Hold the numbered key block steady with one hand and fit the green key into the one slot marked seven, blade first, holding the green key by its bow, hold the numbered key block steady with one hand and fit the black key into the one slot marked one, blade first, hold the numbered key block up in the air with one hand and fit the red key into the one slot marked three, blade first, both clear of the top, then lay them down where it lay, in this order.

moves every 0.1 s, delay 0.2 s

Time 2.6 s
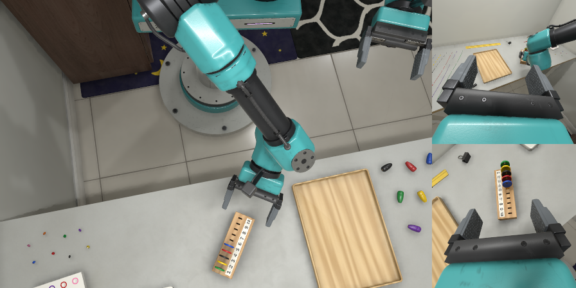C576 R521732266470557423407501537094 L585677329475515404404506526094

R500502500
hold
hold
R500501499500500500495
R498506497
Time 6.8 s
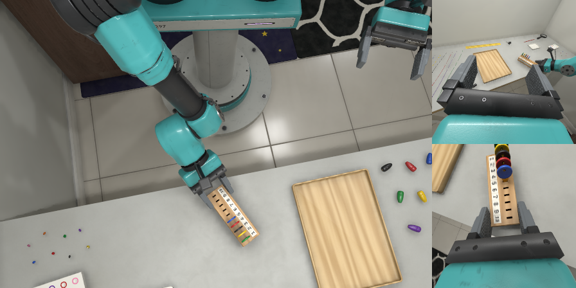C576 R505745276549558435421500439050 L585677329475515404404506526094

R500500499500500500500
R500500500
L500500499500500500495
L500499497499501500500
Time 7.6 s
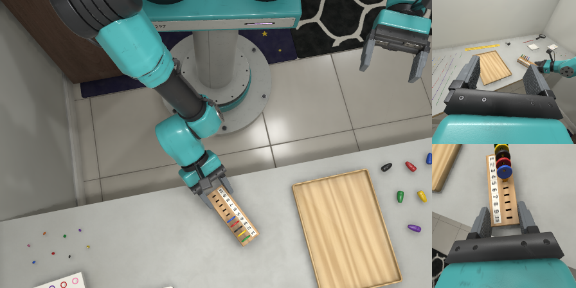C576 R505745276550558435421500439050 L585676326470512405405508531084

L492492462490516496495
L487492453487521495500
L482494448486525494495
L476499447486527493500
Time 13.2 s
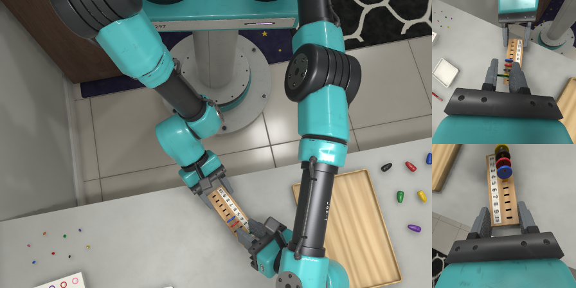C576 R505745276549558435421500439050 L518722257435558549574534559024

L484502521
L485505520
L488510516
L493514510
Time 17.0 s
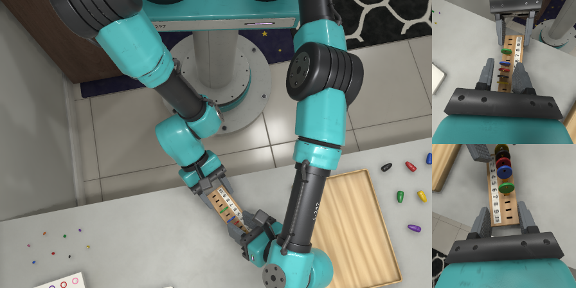C576 R505745276549558435421500439050 L515735260435558549574534559037

L500504500
hold
hold
L500500500499500500483
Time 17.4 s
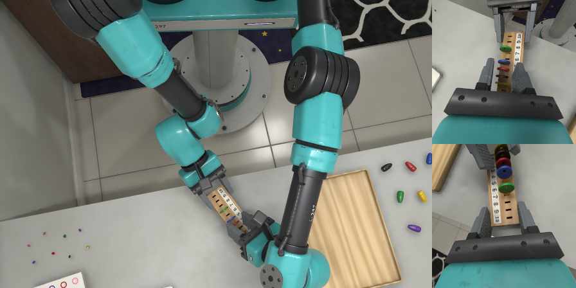C576 R505745276549558435421500439050 L515738261435558550574534558037

hold
hold
hold
L500500500500500500492
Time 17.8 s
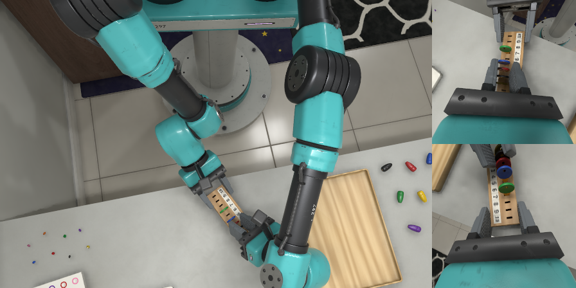C576 R505745276549558435421500439050 L515738261435558549574534558024

hold
hold
L500500500500500500504
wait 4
L500495500
L500489500
L500483500
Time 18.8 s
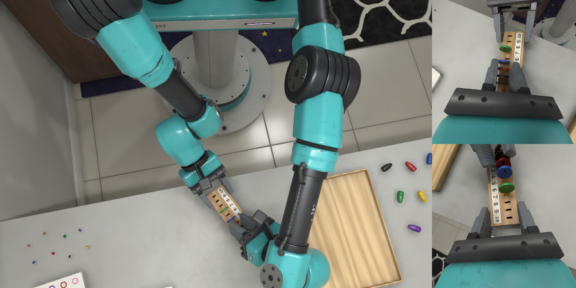C576 R505745276549558435421500439050 L515738261435558549574534558024

L500479500
L500476500
L500476500
L500480500
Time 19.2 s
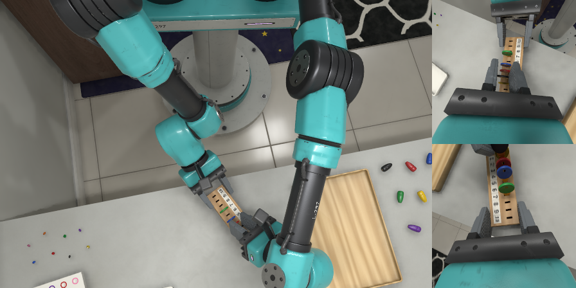C576 R505745276549558435421500439050 L515730260435558549574534558024

L502485497
L508492489
L512499484
L509507488
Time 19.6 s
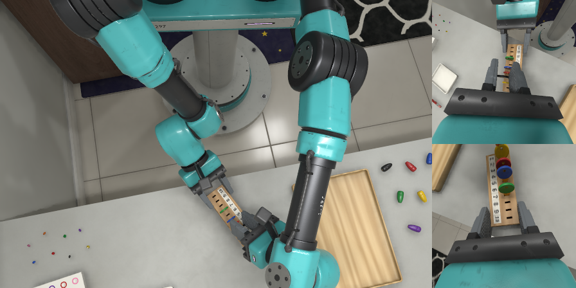C576 R505745276549558435421500439050 L516722259435558549574534558024

L504513495
L502517498
L501518499
L500515500
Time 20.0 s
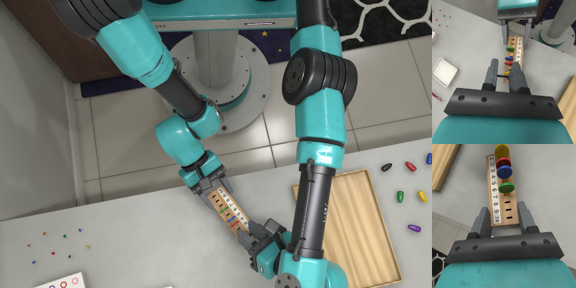C576 R505745276549558435421500439050 L519726255435558549574534558024

L500511500
L500509500
L500507500
L500505500
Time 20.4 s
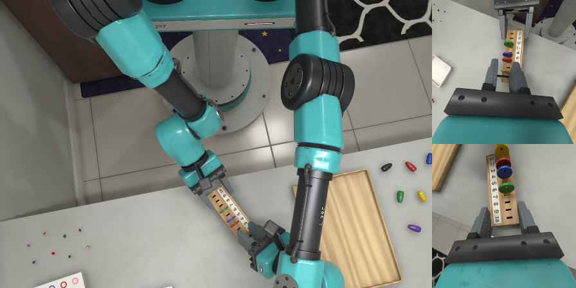C576 R505745276549558435421500439050 L519731255435558549574534558024

L500504500
L500502500
hold
hold
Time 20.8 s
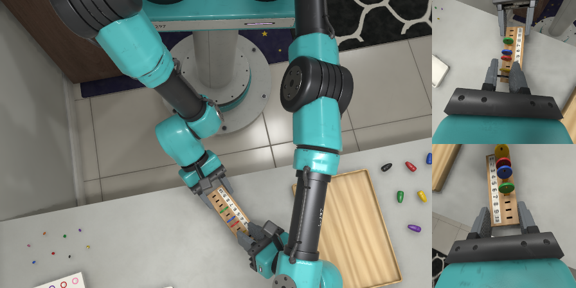C576 R505745276550558435421500439050 L519734255435558549574534558024

L500505500
L500510500
L500511500
L500508500500500500513
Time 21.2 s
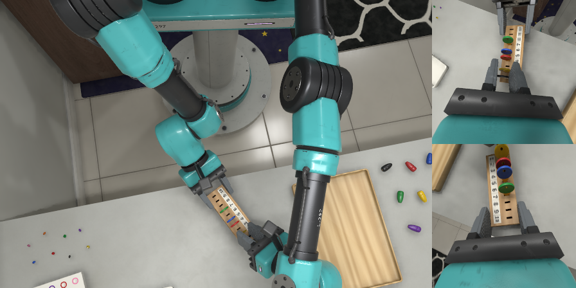C576 R505745276550558435421500439050 L519736255435558549574534558024

L500505500
hold
hold
hold
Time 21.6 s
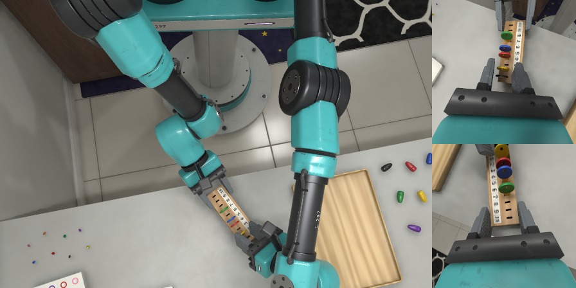C576 R505745276550558435421500439050 L519738255435558549574534558037

hold
R500496500 L499493502
R500491500 L497485504
R500485500 L494477507
R500481500 L491473511
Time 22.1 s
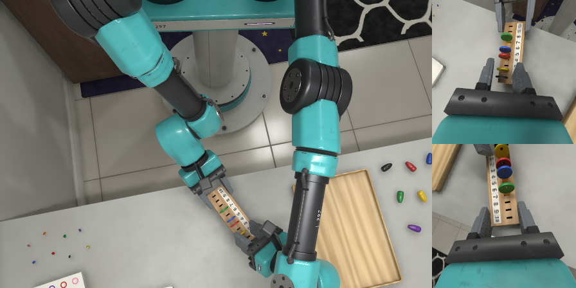C576 R505744276549558435421500439050 L519736256435558549574534558037

R500478500 L490473514
R500478500 L490476515
R500478499 L492478511
R500480500 L494479507
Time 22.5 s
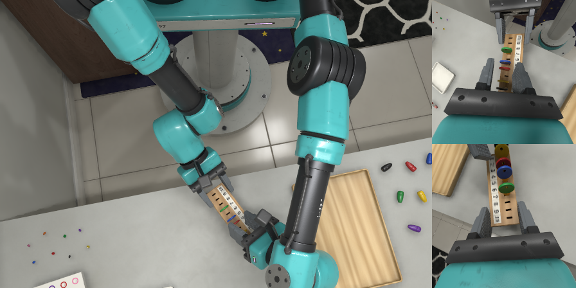C576 R505735276549558435420500439050 L514724261435558549574534558037

R500484500 L498485504
R500490500 L499491501
L500496500
hold
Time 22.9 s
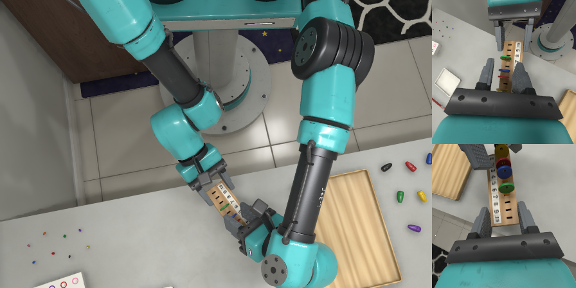C576 R505728276549558435420500439050 L513717263435558549574534558037

hold
hold
R500499500 L500504499501499500500
L500508499
L500509499
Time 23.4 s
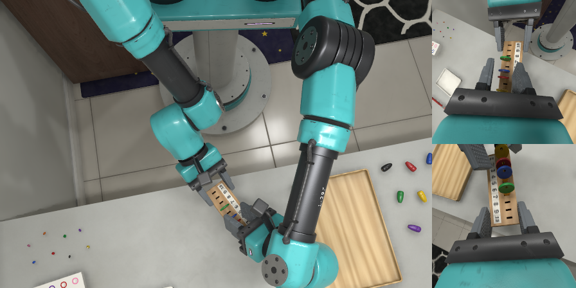C576 R505728276549558435421500439050 L513717263435558549574534558037

L500507499500500501500
hold
hold
L500500500500500500483
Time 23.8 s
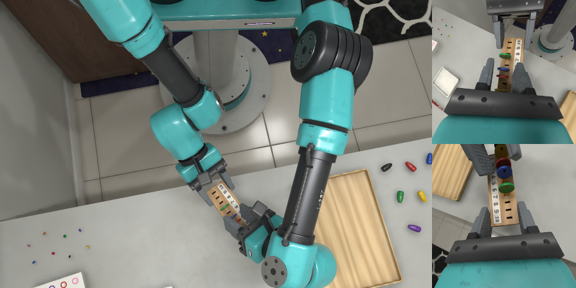C576 R505728276549558435421500439050 L513721263434557549574534559037

L500501500
hold
hold
L500500500500500500492
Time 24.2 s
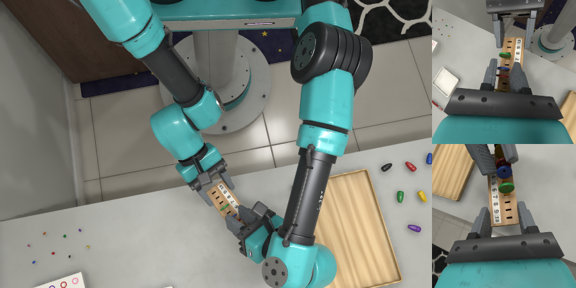C576 R505728276549558435420500439050 L513721263434557549573534559024

hold
hold
L500500500500500500504
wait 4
L500496500
L500491500
L500486500
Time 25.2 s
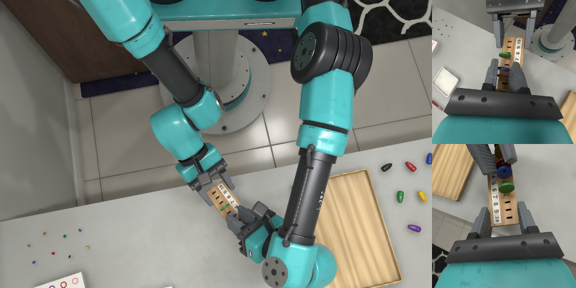C576 R505728276549558435421500439050 L513721263434557549573534559024

L500484499
L500485500
L500488500
L502492497
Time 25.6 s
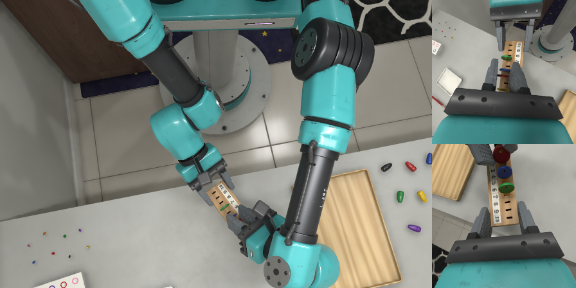C576 R505728276549558435421500439050 L513715263434557549573534559024

L504495495
L505500494
L504503494
L502506496
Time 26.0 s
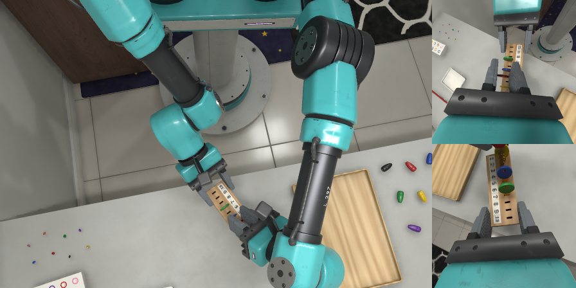C576 R505728276549558435421500439050 L514711262434557549574534559024

L501507499
L500508500
L500507500
L500506500
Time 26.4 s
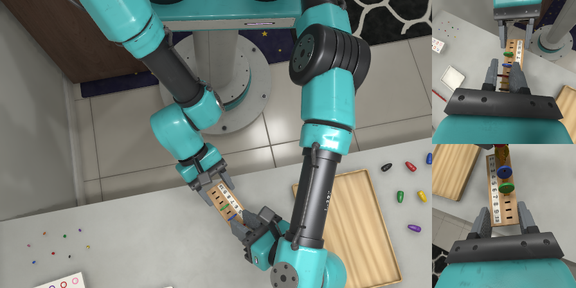C576 R505728276549558435421500439050 L515714260434557549573534559024

L501504500
hold
L500501500
hold
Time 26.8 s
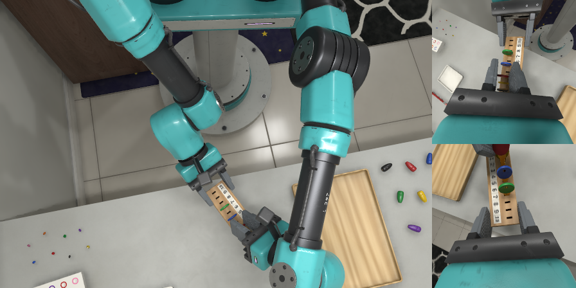C576 R505728276549558435421500439050 L515716260434557549573534559024

hold
L500505500
L500510500
L500510500
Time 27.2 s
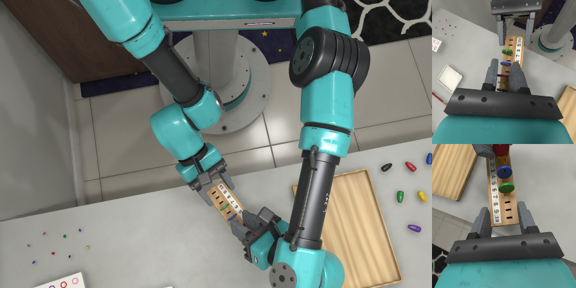C576 R505728276549558435421500439050 L515717260434557549574534559024

L500507500500500500513
L500505500
hold
hold
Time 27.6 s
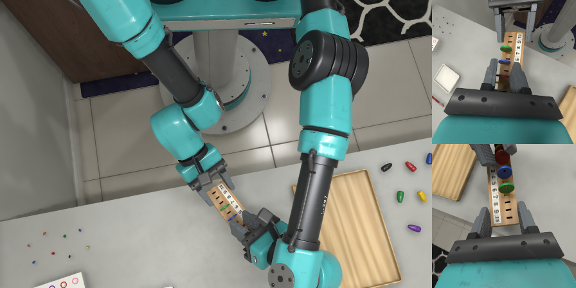C576 R505728276549558435421500439050 L515721260434557549573534559035

hold
hold
R500506500 L500492499500500500510
R501512499 L501483498500500500533
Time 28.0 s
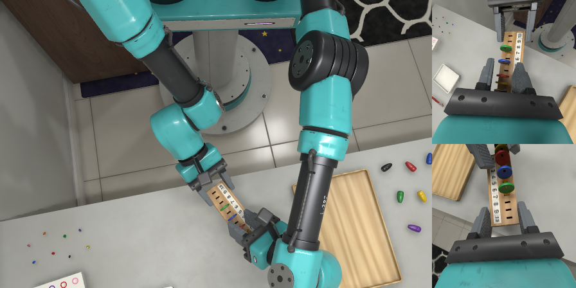C576 R505728276549558435421500439050 L515721260434557549573534559037

R502517497499505499500 L503473496
R504518494499511499500 L505468494500500500540
R508515490500517500500 L506471494500500500540
R510508487500521500500 L505480495501500501540
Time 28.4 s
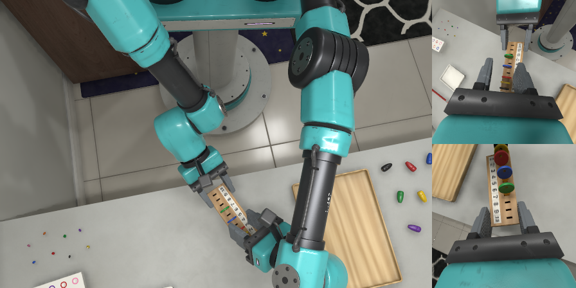C576 R506735274544557431416500446050 L516710258434557549573534559050

R511503487499522500500 L503490496501500501535
R511502488499523500500 L501498498500500500500
R510502488500523500500
R510502488500523500500 L500500501
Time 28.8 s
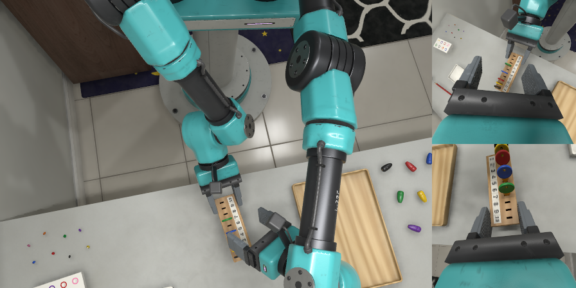C576 R510738269519557420403500477050 L518705257434557549573534559086

R510501487499523500500
R511502488499523500500
R510503489500522500500
R510505490500522500500
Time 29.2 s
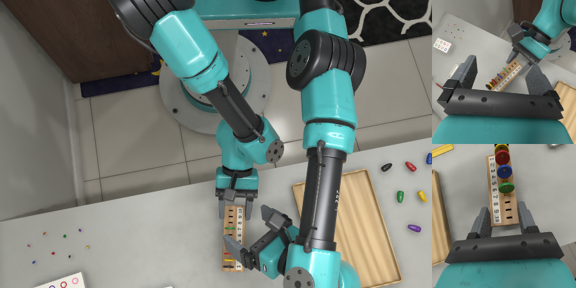C576 R515739263490557419401500512050 L518705257434557549573534559094

R508509493499516500500
R505513495499510500500
R502512497499505500500
R500510499500502500522
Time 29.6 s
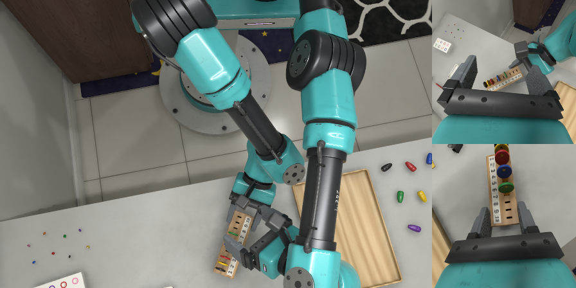C576 R518743260470557424407500537050 L518705257434557549573534559094

R500505500
hold
hold
hold
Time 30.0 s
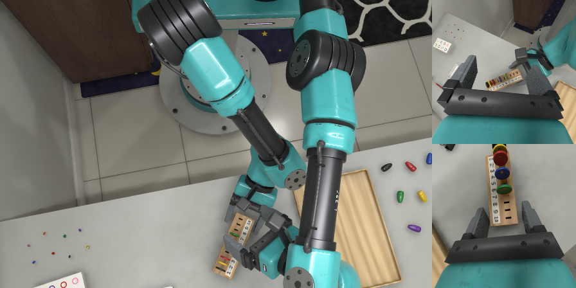C576 R518745260469558424408500538072 L518705257434557549573534559094

hold
R501493502500500500508
R502484504500500500515
R503476508
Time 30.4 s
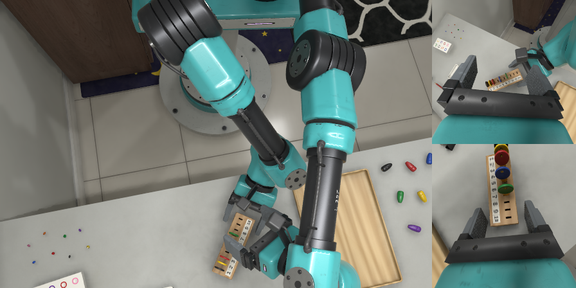C576 R518744260469557424408500538075 L518705257434557549573534559094

R505472511500500500510
R506475512
R504484510
R502492506
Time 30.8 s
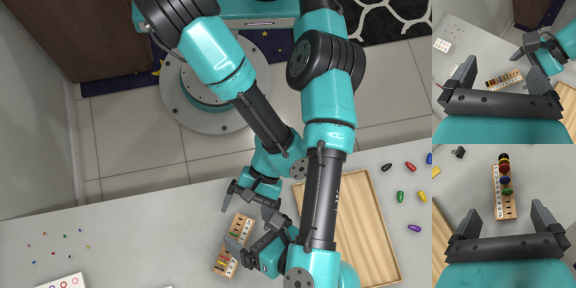C576 R520733265469557424408500538094 L518705257434557549573534559094

hold
hold
hold
R497497504 L507499501
R493494509 L516498502
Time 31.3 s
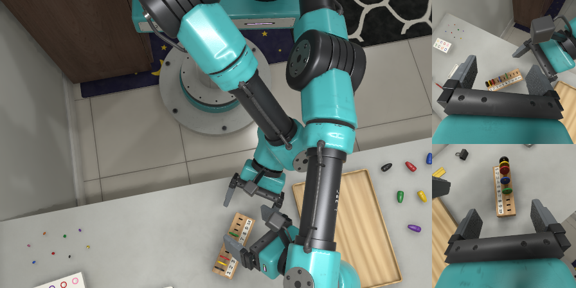C576 R521731266469557424408500538094 L518705257434557549573534559094

R489489516 L527497504
R485486521 L535497506
R484484523 L540496507
R484485522 L539497507
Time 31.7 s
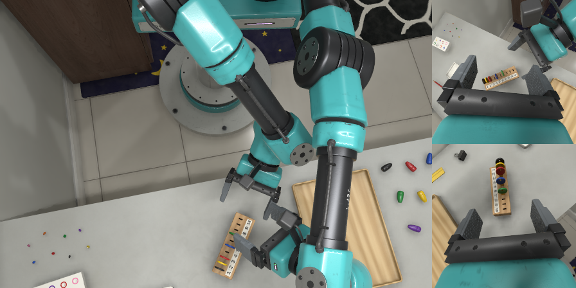C576 R517728272469557424408500538094 L526704258434557549573534559094

R488488518 L530497505
R492492511 L519498503
R495496505 L509499502
hold
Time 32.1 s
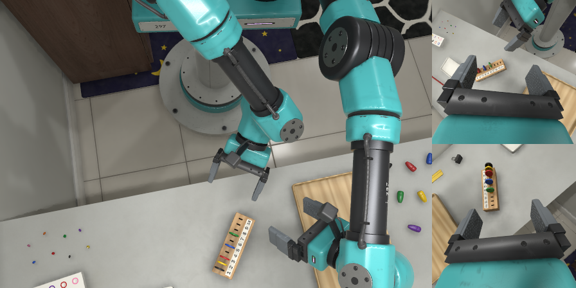C576 R511722280469557424408500538094 L541702261434557549573534559094

L500500500
hold
hold
hold
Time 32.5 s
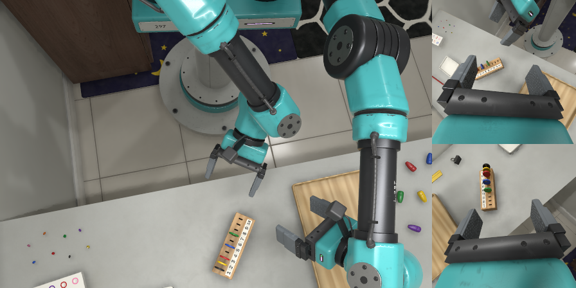C576 R510721281469557424408500538094 L543702261434557549573534559094

hold
hold
hold
hold
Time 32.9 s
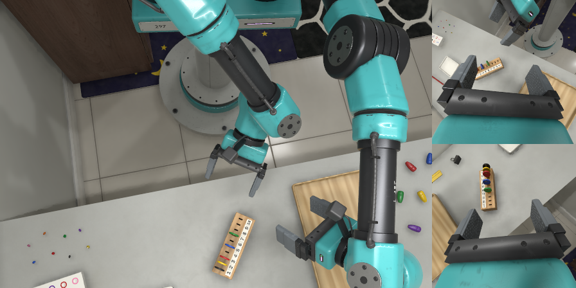C576 R510721281469557424408500538094 L543702261434557549573534559094

hold
hold
hold
hold
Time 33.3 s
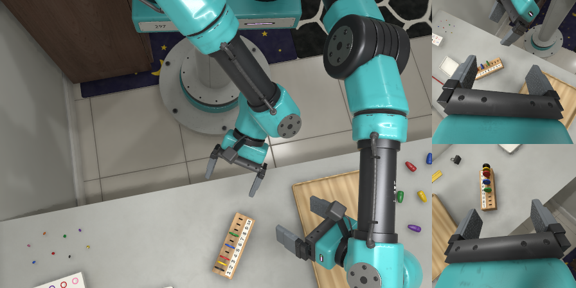C576 R510721281469557424408500538094 L543702261434557549573534559094

done
